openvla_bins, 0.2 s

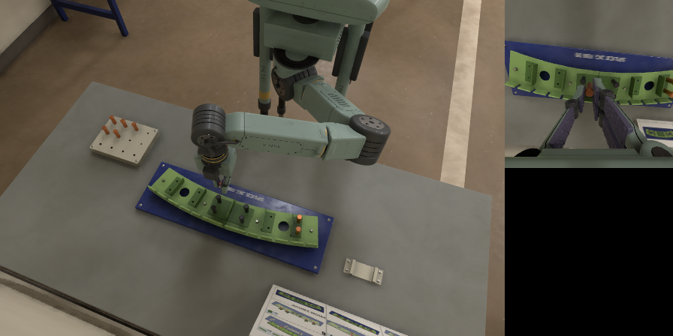R -81 38 917, 3 49 87, 96 22 -15, 12. Base. Camera 1823, -3 -50 -87

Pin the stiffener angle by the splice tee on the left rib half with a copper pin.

159 146 117 127 127 126 17 128 128 128
